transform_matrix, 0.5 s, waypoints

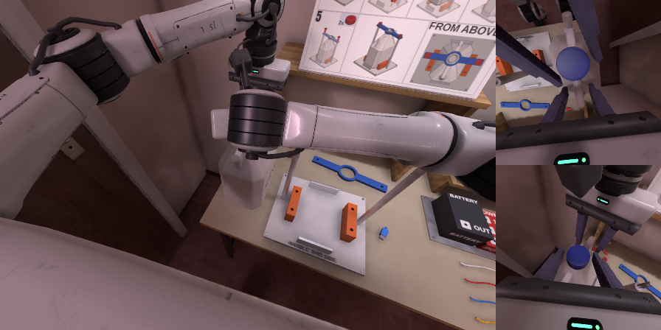R 496 125 312, 72 25 -64, 33 -94 0, 69. L 556 116 275, 0 1 -100, 10 100 1, 50. Base. Head 16 52. Camera 143 21 614, 60 17 -78, 28 -96 0
right matrix: 0.606 0.331 0.724 0.496 0.213 -0.944 0.253 0.125 0.766 0.001 -0.642 0.312; gripper: 0.069
left matrix: -0.995 0.097 -0.004 0.556 0.097 0.995 0.006 0.116 0.004 0.006 -1.000 0.275; gripper: 0.050
base: 0.000 0.000 0.000
head: 0.281 0.901

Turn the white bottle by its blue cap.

right matrix: 0.606 0.331 0.723 0.496 0.213 -0.944 0.253 0.124 0.767 0.000 -0.642 0.316; gripper: 0.039
left matrix: -0.995 0.097 -0.003 0.557 0.097 0.995 0.006 0.117 0.004 0.006 -1.000 0.276; gripper: 0.000
